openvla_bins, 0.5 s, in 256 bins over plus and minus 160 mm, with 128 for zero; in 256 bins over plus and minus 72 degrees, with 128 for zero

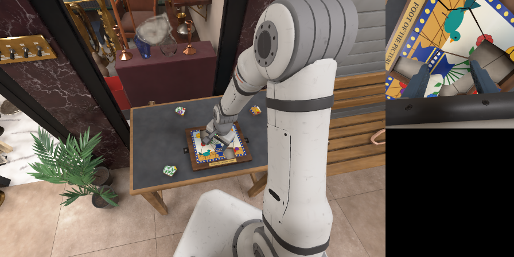R 110 69 793, 0 54 84, -78 -53 34, 62. Base. Head 26 57. Camera 739, 0 -55 -84

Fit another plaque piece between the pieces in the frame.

128 129 131 128 128 128 167 128 128 128 128 128
